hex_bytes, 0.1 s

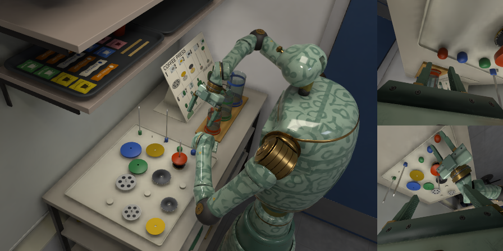R 106 908 1085, -36 87 -33, 69 1 -72, 110. L 148 1101 1096, 13 76 63, -98 -1 20, 40. Base. Camera 1165, 4 66 75, 100 -6 0

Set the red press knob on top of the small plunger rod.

8008008008008008000008347FC840800800800A23800800800
